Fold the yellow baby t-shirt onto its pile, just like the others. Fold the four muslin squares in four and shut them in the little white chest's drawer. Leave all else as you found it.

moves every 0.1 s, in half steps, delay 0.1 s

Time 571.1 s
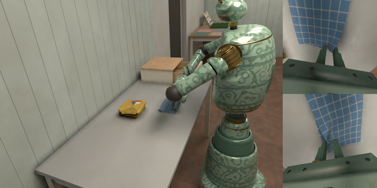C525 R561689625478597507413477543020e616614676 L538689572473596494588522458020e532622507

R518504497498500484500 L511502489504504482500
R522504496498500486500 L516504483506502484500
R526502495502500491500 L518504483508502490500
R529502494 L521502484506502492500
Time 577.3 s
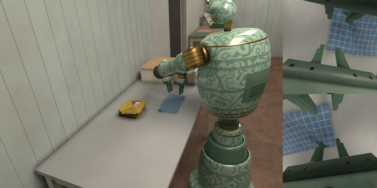C525 R561684630493600496543506590036e635614644 L541684640516598485455494411035e519616578

hold
hold
R504508499 L501508498501500502500
R506516498 L501516496501500504500
R508522498 L500522494503500503500
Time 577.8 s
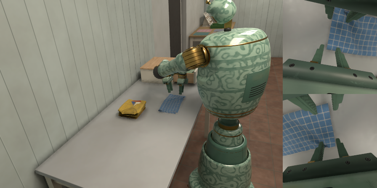C525 R562685629493600496543507590036e635615644 L541686640515598485455493411035e519617578

R508522500 L500522494504500505503
R508520498 L500522494
R508518498 L501520496501500504500
R504512499501500502500 L501512498
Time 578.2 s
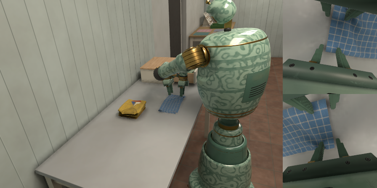C525 R563690629493600496543506590036e637617643 L541690639512598487455493411038e520619577

R502504499
hold
hold
hold
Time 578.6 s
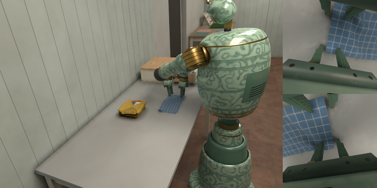C525 R564691629492600497543507590036e637618643 L541691638511598487456493411038e520620577

hold
L500500500
R499502498 L500502500
R499506498 L501504498
R500506500 L501506498
R500504500 L501506498
R500506500 L502506499
